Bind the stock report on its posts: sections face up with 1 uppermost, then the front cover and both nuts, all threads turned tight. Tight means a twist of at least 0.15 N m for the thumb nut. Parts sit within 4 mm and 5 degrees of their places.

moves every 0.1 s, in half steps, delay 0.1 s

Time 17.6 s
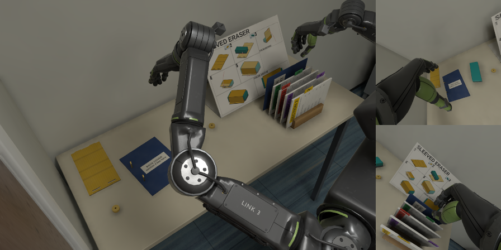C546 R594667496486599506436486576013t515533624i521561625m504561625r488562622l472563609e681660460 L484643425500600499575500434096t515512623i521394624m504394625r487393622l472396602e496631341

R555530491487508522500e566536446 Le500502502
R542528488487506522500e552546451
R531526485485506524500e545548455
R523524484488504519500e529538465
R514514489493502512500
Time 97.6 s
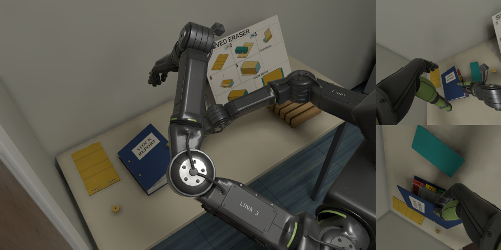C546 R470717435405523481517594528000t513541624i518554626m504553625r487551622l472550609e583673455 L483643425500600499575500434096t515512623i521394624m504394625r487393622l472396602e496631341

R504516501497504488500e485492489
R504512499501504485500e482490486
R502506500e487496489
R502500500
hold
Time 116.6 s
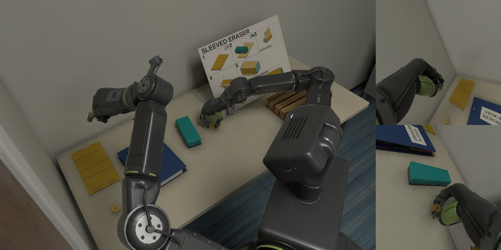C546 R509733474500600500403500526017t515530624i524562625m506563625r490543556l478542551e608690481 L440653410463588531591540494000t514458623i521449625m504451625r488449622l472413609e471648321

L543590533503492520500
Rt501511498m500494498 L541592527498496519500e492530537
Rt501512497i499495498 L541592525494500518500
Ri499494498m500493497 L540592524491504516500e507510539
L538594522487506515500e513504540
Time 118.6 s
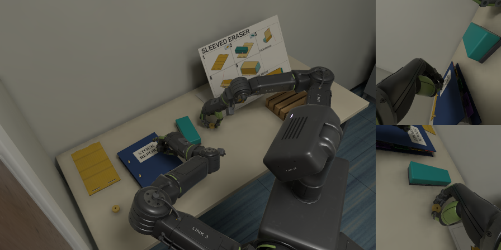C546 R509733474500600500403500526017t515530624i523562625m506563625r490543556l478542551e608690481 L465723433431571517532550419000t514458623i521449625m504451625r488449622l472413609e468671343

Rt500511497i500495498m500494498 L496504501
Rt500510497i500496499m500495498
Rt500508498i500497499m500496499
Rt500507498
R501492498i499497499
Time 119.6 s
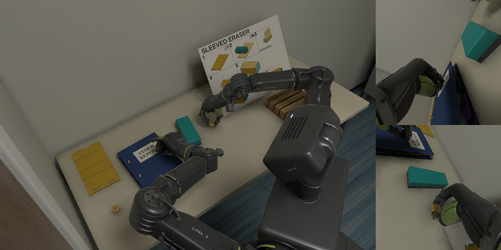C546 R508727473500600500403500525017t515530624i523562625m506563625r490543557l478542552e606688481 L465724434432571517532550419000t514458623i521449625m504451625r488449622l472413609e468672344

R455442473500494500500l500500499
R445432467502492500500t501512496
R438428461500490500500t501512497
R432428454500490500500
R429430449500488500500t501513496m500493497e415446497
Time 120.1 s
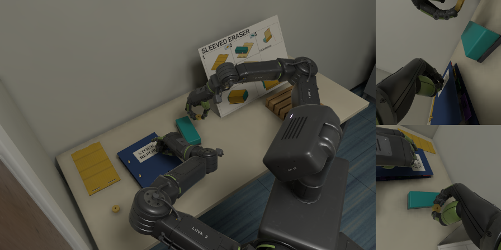C546 R495711466500600500402500518017t515530624i523562625m506563625r490543556l478542551e592681484 L465724434432571517532550419000t514458623i521449625m504451625r488449622l472413609e468672344

R428434445500488500500e418444490
R427442441500488502500
R424452436500486502500
R422464430500486500500
R423476425500486500500 L501498498
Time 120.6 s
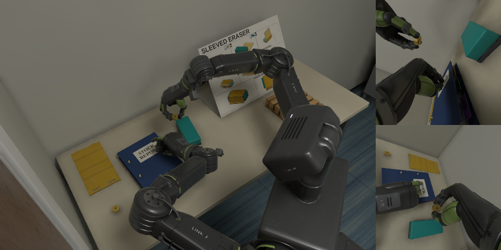C546 R472695448500600500400500505017t515530624i523562625m506563625r490543556l478542551e562665479 L465724434432571517532550419000t514458623i521449625m504451625r488449622l472413609e468672344

R426492421500484502500e418476464
R430506418500482502500
R436522418500482502500
R440536419500482502500
R448548426500484502500
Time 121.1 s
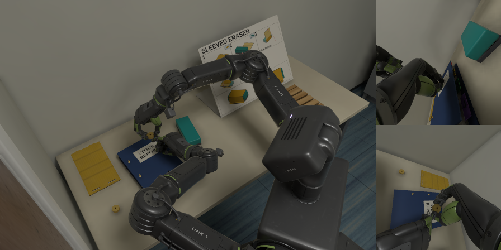C546 R453699427500600500401500488017t515530624i523562625m506563625r490543556l478542551e540663469 L465724434432571517532550419000t514458623i521449625m504451625r488449622l472413609e468672344

R458554434500484500500
R469556444500486500500
R477554452500488502500
R483550463499490502500
R489544472498492500500e481518490
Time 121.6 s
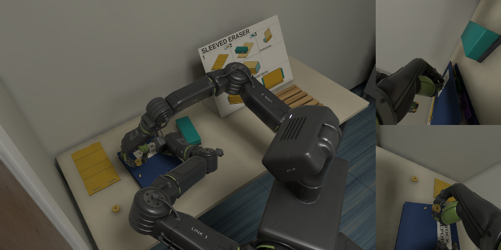C546 R444714412500600500403500476017t515530624i523562625m506563625r490543556l478542551e529670463 L465724434432571517532550419000t514458623i521449625m504451625r488449622l472413609e469672344

R494536483500494500500
R498528490
R501518494
hold
hold
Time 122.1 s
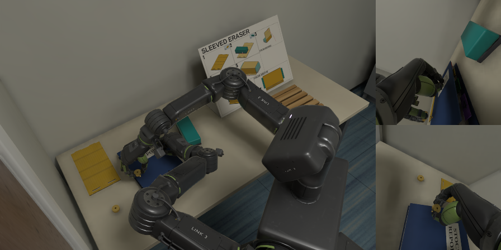C546 R443721410500600500404500473017t515530624i523562625m506563625r490543556l478542551e527672462 L465724434432571517532550419000t514458623i521449625m504451625r488449622l472413609e469672344

hold
L501500498
L501504498
L501510498
L500512498
L500512498
L501510498
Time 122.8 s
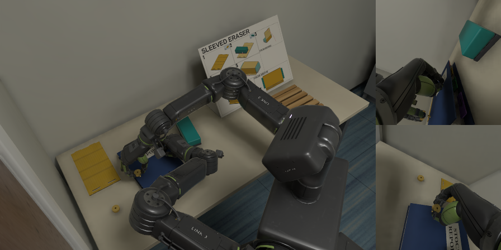C546 R443721410500600500404500473017t515530624i523562625m506563625r490543556l478542551e527672462 L465726434432571517532550419000t514458623i521449625m504451625r488449622l472413609e468674344

L501510498
L500514498t502495499i500505499m501501499l500501500
L500516498t503492498i499509497m501504498r500504500
Lt502497500i499508498m501503499
hold
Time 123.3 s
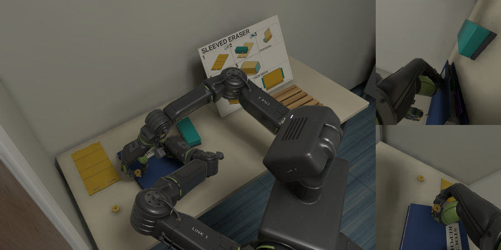C546 R443721410500600500404500473017t515530624i523562625m506563625r490543556l478542551e527672462 L465728433431570518532551420000t513455622i522449626m504450626r488451622l472414609e468674345

L498518499l500501500
Lt503498500m500504498
hold
hold
R500500500i499495499m500492497
R500502502 L500518498
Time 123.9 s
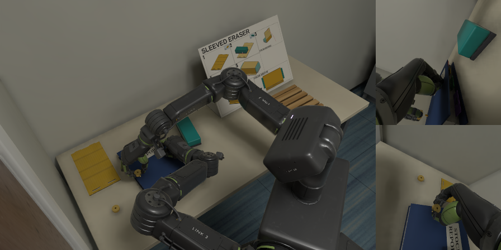C546 R443721410500600500404500473017t515530624i523562625m506563625r490543556l478542551e527672462 L465728434431570518531551420000t512455622i521449626m504449626r488453622l472415609e468675345

R503506505
R503506505
R503506503
R500506502
R500506500
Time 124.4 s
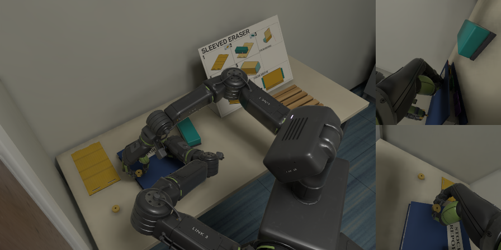C546 R444723411500600500404500473017t515530624i523562625m507563625r490543556l478542551e528673463 L465728434431570518531551420000t512455622i521449626m504449626r488453622l472415609e469675345

R500506500t501512497i500495499
R500506500
R500506500
R500506500t501511497m499493497
R500506500t501510498i499497499m499494498
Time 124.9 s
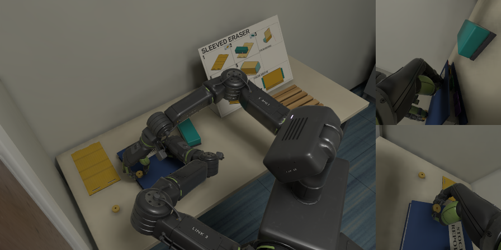C546 R443725411500600500404500473017t515530624i524561625m507562625r490543556l478542551e528674463 L465728434431570518531551420000t512455622i521449626m504449626r488453622l472415609e469675345

R500498500t501508498i499498499m499495498
Rm500495498
hold
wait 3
R500498500500522500500t502511497i499496499m500494497
R500498500500546500500
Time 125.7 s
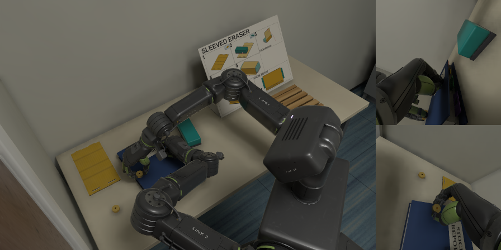C546 R443725411500600500404500473018t515529624i524562625m506563625r490543556l478542551e528674463 L465728434431570518531551420000t512454622i521449626m504449626r488453622l472415609e469675345

R500500500500568500500
R500500498500582500500
R500500498502588500500
R500500500502588500500
R500500500500588498500
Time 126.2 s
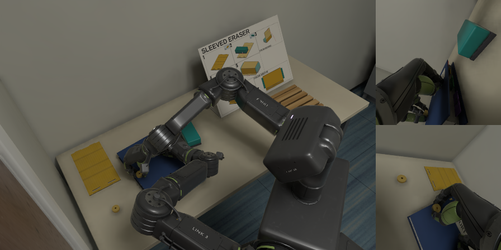C546 R443725411500600500410500543017t515530624i523562625m506563625r490543556l478542551e520666451 L465728434431570518531551420000t512454622i521449626m504449626r488453622l472415609e469675345

R500500500500586498500
R500500500502574500500
R500500500502558500500
R500500500500532500500
hold
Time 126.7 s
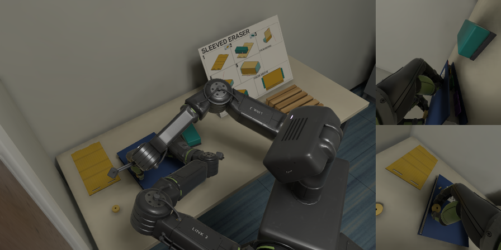C546 R443725411500600500456499590017t515530624i523562625m506563625r490543556l478542551e512666438 L465728434431570518531551420000t512454622i521449626m504449626r488453622l472415609e469675345

hold
Rt500511498
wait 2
R500502502
Rt500509498i500496499m500495499
Rt500507498i500497499m500496499
Rt500506498i500498499l501500501
Rt500504499i500499500m500497499r500500502l501499502
R500502502500496500500t500502500m500498500r500500501l500500501
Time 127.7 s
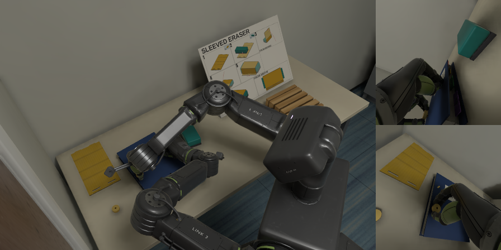C546 R443725411500600500457500590018t515529624i524562625m507563625r490543557l478542552e512666438 L465728434431570518531551420000t512454622i521449626m504449626r488453622l472415609e469675345

R500502500500488500500t500501500i500499500m500500501r500500499l499500499 L500520498
R500502500500460500500t500499500i500502500m500502500
R500500502500422500500t500496500i500504500m500504500r500500499l500500499
R500498502498400500500t500494500i500507500m500506499r500499502l501500501
R500498502498392500500r500497503l501498505
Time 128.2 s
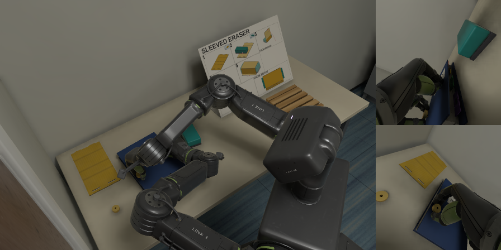C546 R443725411500600500418500558026t515525625i524566625m507567625r490542556l477542551e519666450 L465728434431570518531552420000t512454622i521449626m504449626r488453622l472415609e469675345

R502498500498396500500t500506499i499498500m500498500r500498510l501497508
R500498500499404502500t501513498i499493499m500493499r500499507l501498506e541518552
R499498502499414502500t500506500i500495500m500495500r500500506l501499504
R499496502499440502500t500502500i500499500m499500500
R499496502499472502500t499506498i500499499m500499499r500500499l500501500
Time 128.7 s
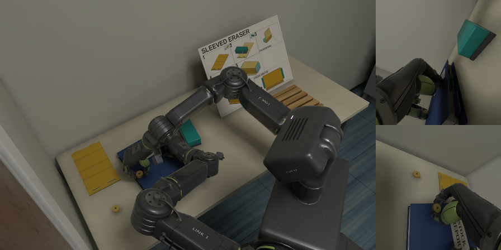C546 R444725411500600500402500480021t516529625i524564625m506565625r490540566l479539559e528672463 L465728434431570518531552420000t512454622i521449626m504449626r488453622l472415609e469675345

R498498500500514500500t500511497i499496499m500497499r500500497l501500497
R498500500500554498500t499507498i500498499m500498499
R498500499501584498500t499508498i499497500r500500497l501501497e470492468
R498500499502602500500t501509497i499497499m500498499r500500497l501500497
R496500501500612500500t502510497i499496499l500500498
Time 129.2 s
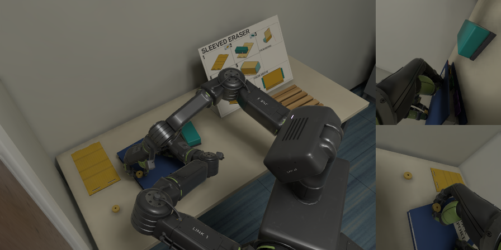C546 R444725411501600500405501531018t514530624i523564625m506564624r490540561l479540555e522670456 L465728434431570518531552420000t512454622i521449626m504449626r488453622l472415609e469675345

R496498501502616500500t503511497i500495499m500496499r500500497l500500498
R498498500502602500500l500500498
R498498500502578500500t503509498i500497499m500498499e463494430
R498500500502538500500t501503500i499499500m500499500r500500501l501500500
R499498502502498500500t500499500i499501500m500501500l500500501
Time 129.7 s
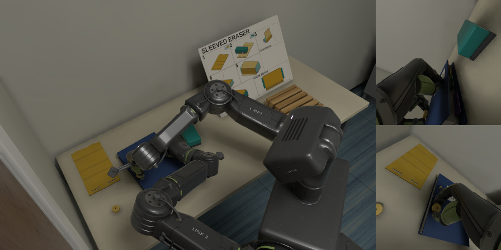C546 R443725411500600500453500588018t513530624i524563625m506564624r491540559l479539553e512668439 L465728434431570518531552420000t512454622i521449626m504449626r488453622l472415609e469675345

R499498502500450500500t500497500i500504500m500503500
R500500502500412500500t501497500i500504500m500504500l500500501
R502500501498396500500
R502498501498392500500t501501500i500498500m500497501r499501506l500500506
R502498500499398502500t501505499i500499500m500499500l500500505
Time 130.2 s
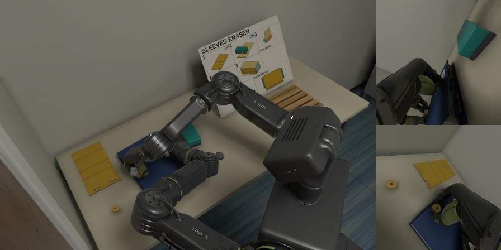C546 R443725411501600500405501532025t514526624i523566625m506567625r491540561l479539555e522669456 L465728434431570518531552420000t512454622i521449626m504449626r488453622l472415609e469675345

R500498500499408502500t501504500i500498500m500498500l500500504e537516547
R500500500498424500500t501503500
R498498500499452502500t501506499i500498500m500498500r500500499l500500499
R498500500500488500500t501510497i500496499m500496499r500500497l501500497
R498500500500530500500t500509498i500497499
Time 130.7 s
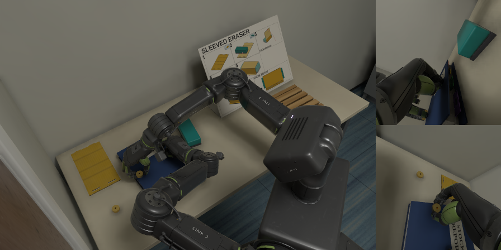C546 R444725411500600500402500478019t516530624i524564625m506564625r490541564l479539558e528673463 L465728434431570518531552420000t512454622i521449626m504449626r488453622l472415609e469675345

R498500500500566500500t500509498i499497499r500500497l501501497e482484477
R498500499500594498500t500509497i499497499r500500497e466488461
R498500499500608498500t501510497i499495499m500496499l500500498
R498500499502614500500r500500497l500500498
R498500500502610500500t503510498l500500498 L499520496
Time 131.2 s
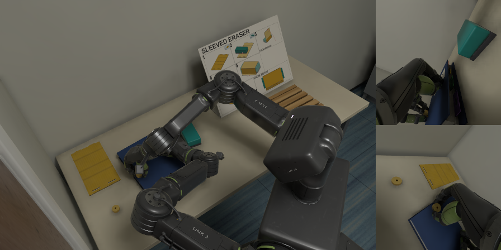C546 R443725411500600499419501558018t514530624i524563625m507563625r490540560l479540554e518669451 L465728434431570518531552420000t512454622i521449626m504449626r488453622l472415609e469675345

R498500500502594500500i499496499r500501497l500501498
R500500500502564500500t502507498i500498499m500498499r500500499l500500499
R500500500502522500500t500502500i500499500m500499500r500500501l500500501
R500500502502478500500t500498500i500502500m500502500
R500500502500434500500t500496500i500504500m500504500
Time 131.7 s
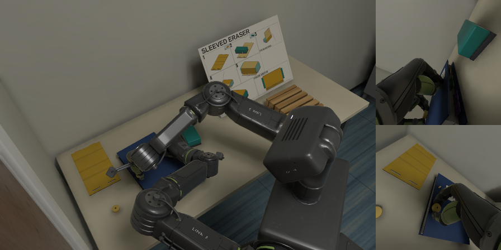C546 R443725411500600500447500585020t514529624i524564625m506564625r490540559l478540554e513668442 L465728434431570518531552420000t512454622i521449626m504449626r488453622l472415609e469675345

R500500502500404500500i500504500m500504500
R500498502498392500500m500503500
R502498500498392500500t501502500m500500501r500500506l501499506
R502498500498400500500t501507499i500498500m500497500r500500505l501499505e544520556
R500498498499410502500t501504500i500496500m500495500r500500505l500499504
